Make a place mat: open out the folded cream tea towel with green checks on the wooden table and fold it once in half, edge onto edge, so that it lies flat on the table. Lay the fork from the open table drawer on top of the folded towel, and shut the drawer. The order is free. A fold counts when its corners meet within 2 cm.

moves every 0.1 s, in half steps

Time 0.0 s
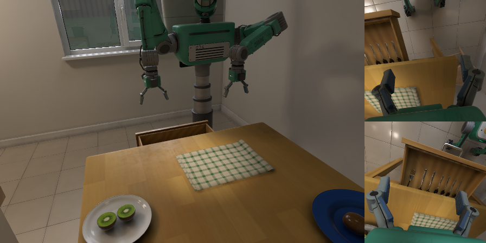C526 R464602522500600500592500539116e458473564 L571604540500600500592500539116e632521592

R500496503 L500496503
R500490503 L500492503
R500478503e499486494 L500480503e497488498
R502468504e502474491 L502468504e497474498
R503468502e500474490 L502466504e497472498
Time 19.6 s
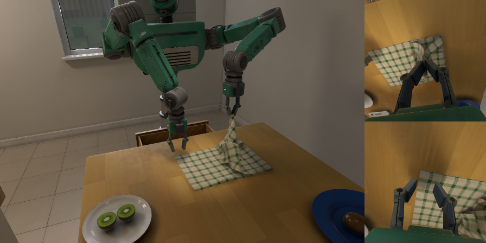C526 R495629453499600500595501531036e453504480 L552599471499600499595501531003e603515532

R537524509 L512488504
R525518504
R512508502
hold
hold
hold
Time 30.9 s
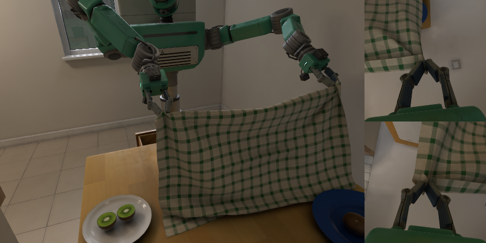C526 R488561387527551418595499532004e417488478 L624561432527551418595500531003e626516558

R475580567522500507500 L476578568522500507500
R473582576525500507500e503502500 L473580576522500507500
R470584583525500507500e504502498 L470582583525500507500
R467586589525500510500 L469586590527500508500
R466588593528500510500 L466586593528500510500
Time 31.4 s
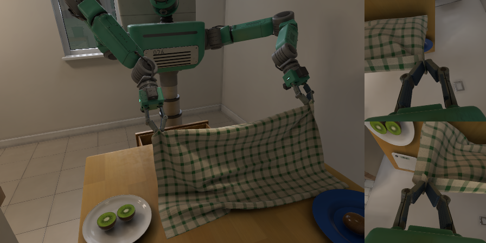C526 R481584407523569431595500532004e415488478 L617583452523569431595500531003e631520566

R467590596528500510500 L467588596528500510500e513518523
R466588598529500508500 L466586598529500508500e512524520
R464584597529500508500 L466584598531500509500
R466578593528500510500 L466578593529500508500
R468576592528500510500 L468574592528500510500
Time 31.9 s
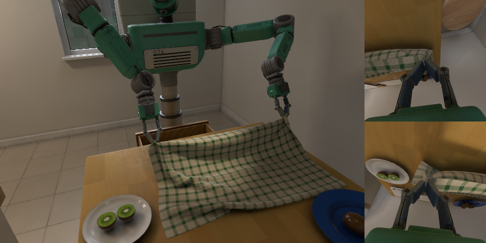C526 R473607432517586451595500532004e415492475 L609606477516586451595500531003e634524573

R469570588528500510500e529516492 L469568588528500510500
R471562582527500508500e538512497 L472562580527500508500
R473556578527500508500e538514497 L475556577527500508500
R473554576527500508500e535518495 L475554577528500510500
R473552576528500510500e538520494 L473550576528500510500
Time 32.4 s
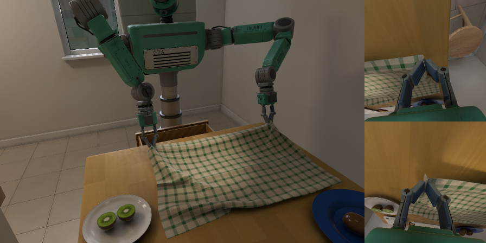C526 R466624454509596474595500532004e422497474 L602624499508596474595500531003e636528575

R473550576528500510500e538522494 L473548576529500508500
R475546570528500510500 L475544570529500508500
R477540564527500508500 L476538563527500508500
R480530551521500506500 L481528549521500506500e501518496
R486520537513500503500 L487516536513500503500e501512498
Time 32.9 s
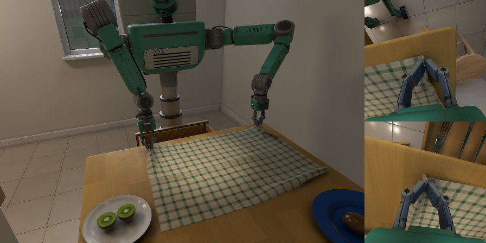C526 R460636471501600497595500532004e429502472 L596636516501600497595500531003e636532574

R491510521507500501500 L492506519506498502500
hold
R498498503 L497498500502500501500
R498498503500500500500
hold
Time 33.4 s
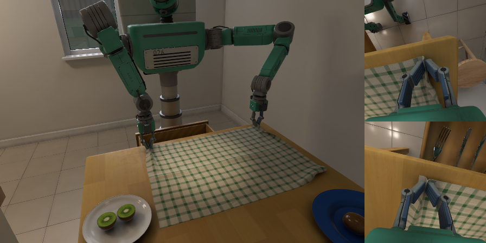C526 R459637473500600500595500532004e429504472 L595637518499600501595500531003e636533574

hold
hold
R497500500500500500528 L500496503498500499531
R494502501
R493502499 L502496504500500497500
R490502500 L503494502
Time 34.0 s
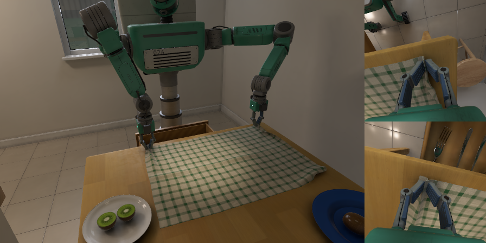C526 R459638473500600500595500532015e429504471 L596637518500600500595500531003e636533574

R490500500 L503492502
R490496500499500502504 L503488502500498500520
R495476496499494502500 L504476498500494500500
R501456493500486500504 L503460492500486500503
R503444487501476498500 L504452485498476499500
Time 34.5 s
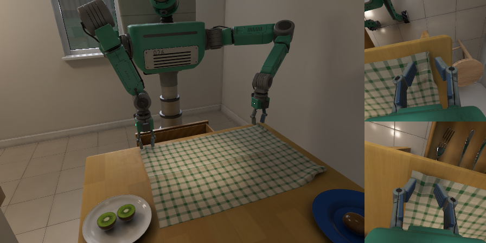C526 R458634472500600500593500536040e426501472 L597632518500600500593500536040e636531576

R503448480500468500500 L506454479498468499500
R508466468500460500500 L511470467500460500500
R511486455500450500500e451526484 L515486456500450500500
R511496435500438500500e451546479 L521496438500440500500
R512498420500430500500e456552478 L527496424500430500500
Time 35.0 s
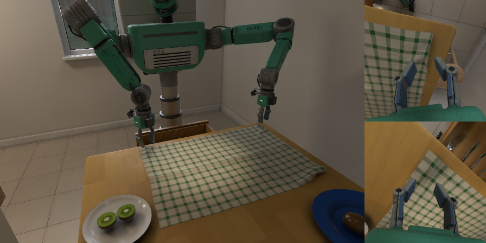C526 R460626461500600500571500571040e413502471 L601626507501600500571500571040e635528572

R515498410500422500500e469560478 L530494414500424500500
R519498405498418499500e478560480 L531494410498420499500
R518498407498420499500e491560483 L531496410498422499500
R518496410498426499500e501556486 L529496416498426499500
R515496423500436500500e513552487 L525496427497438500500
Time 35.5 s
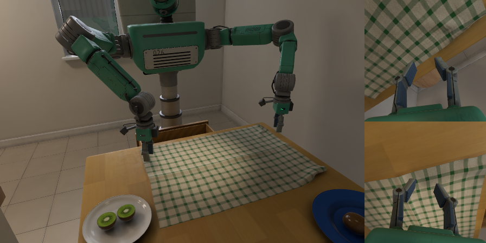C526 R466626436500600500508500600040e408517466 L610626484500600501507499600040e627530556

R513498436498446499500e517548488 L521496438496448499500
R513508452498458499500e516544492 L516506451498460499500
R510518462498468499500 L511518463498470499500
R508526473498476499500 L508524473498478499500
R507524482497484500500 L507522482498484499500
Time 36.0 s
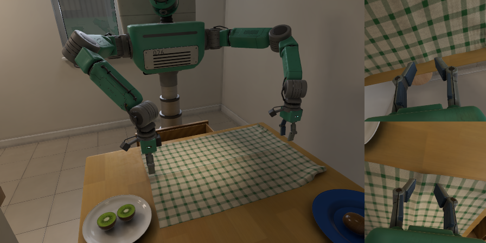C526 R469630423500600501472499596040e412528464 L614630471500600500472500596040e621535546

R503512492497492500500 L501512493
L498502499
hold
hold
R502508504 L495506503500500500500
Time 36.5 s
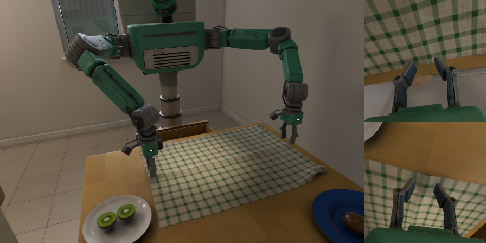C526 R470632421500600500469500595040e413529464 L615632469501600500469501595040e620537545

R505518507501500498500 L492516507
R508524509 L490524510
R508524509 L489524507
R502518507 L492518504
R498512503 L498512503
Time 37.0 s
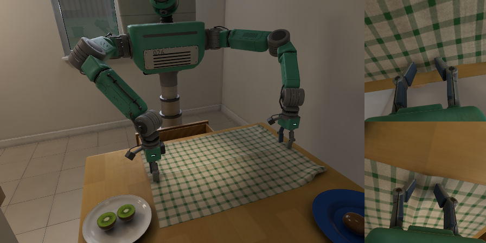C526 R471638423500600500469500595040e416533464 L613638470500600500469500595040e619540544

R499504502 L498504503
R499502502500500500490 L498502503500500500490
L500502500
R498504499500500500490 L500502500500500500490
L500502500
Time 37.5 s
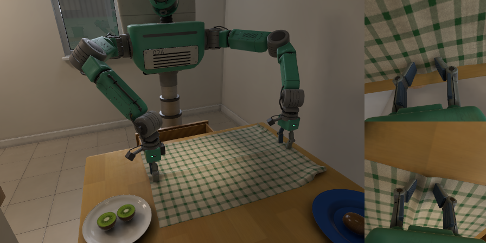C526 R471639423500600500469500595030e416534464 L613639470500600500469500595036e619540543

R500504500500500500490 L500502500500500500490
R498504499500500500490 L500502497500500500490
R498502499500500500490 L500502497500500500490
R500504497500500500490 L501504498500500500490
R500504497500500500490 L501504498
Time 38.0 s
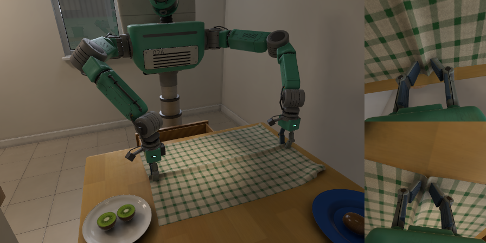C526 R472639422500600500469500595020e417534464 L613639469500600500469500595020e619541543

L500502500500500500490
R499502502500500500495 L499502502500500500490
R499502502500500500495 L499502502500500500495
L499502502500500500495
L498502503500500500495
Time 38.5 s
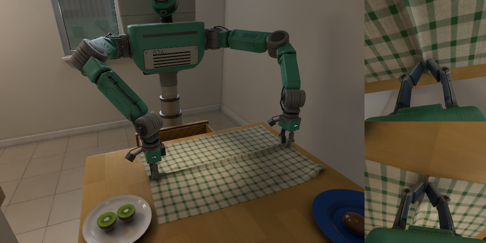C526 R472639422500600500469500595004e417534464 L613639469500600500469500595010e618541543

hold
hold
R499502502500500500490
hold
hold
hold
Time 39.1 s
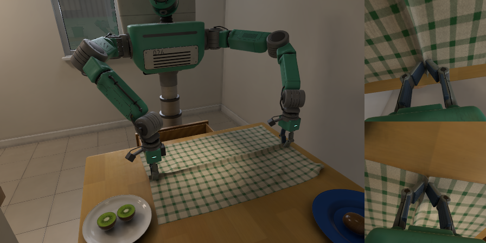C526 R472639422500600500469500595004e417534464 L613639469500600499469501595004e619541543

hold
hold
hold
R498488503 L499488502
R498474503501498498500 L499472502
R499452502 L499452502502500501500
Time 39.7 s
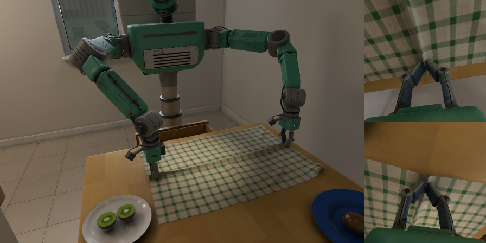C526 R472637422500600500468500595003e416533464 L613637469500600500469500595004e619540543

R499436502e486474502 L499436502
R498422499496500499500 L498422499498500499500
R498414496494500498500 L499412494494500498500
R502400488491500495500 L502398488490500497500
R502392484488500496500e483444512 L504390485488500496500
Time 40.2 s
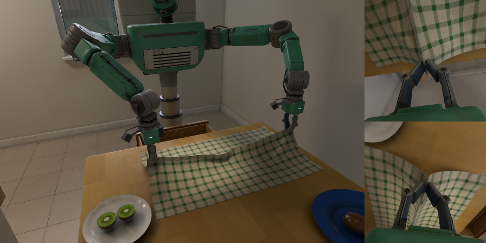C526 R472617420502600496468504595003e411519465 L614617468501600496469504595004e622528548

R505392481485500496500e484448513 L505392481487500494500
R506400477485500496500e490456513 L507400475485500496500
R509408466484500495500e498464512 L510408465484500495500
R512414456482500493500e505472509 L515414453482500493500
R515422446482500493500e513482506 L516420441481500492500
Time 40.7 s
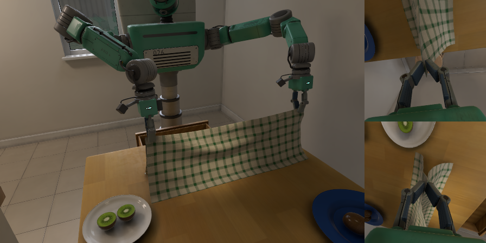C526 R475591412507598482469519593003e407506469 L617591459506598482469519593004e622517552

R517428440479502494500e519490502 L517426437481500492500
R516442448479500494500 L517442447482500493500
R510462465482500493500 L510462465484500495500
R503490490487500494500 L503490487485500496500
R495518509490500497500 L497516508488500496500
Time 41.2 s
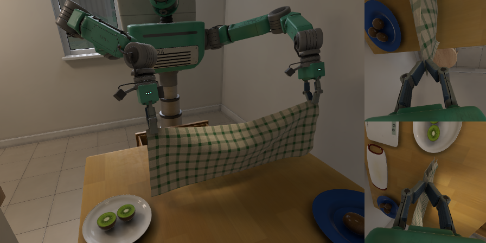C526 R478579401512594468471535589003e409503470 L620579447511594467471534589004e620514549

R491544524491500498500 L493542525492500497500
R489558533492500497500 L487556533492500497500
R486564540492500497500 L486566540491500498500
R484566543492500497500e495510496 L484566543491500498500
R483566550490500497500e498510496 L483566550491500498500
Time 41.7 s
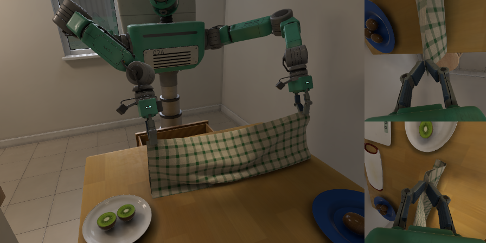C526 R476595409514591461471542586003e406502471 L618595455513591460471542586004e626518556

R480568558488500496500e501506498 L481566559490500497500e523528531
R475568570488500496500e500510497 L478568569488500496500e527532540
R471570579488500496500e486528489 L475570580487500494500e525536543
R470570583485500496500e471550482 L471568584487500494500e525542548
R471568584487500494500e467566481 L467566586487500497500
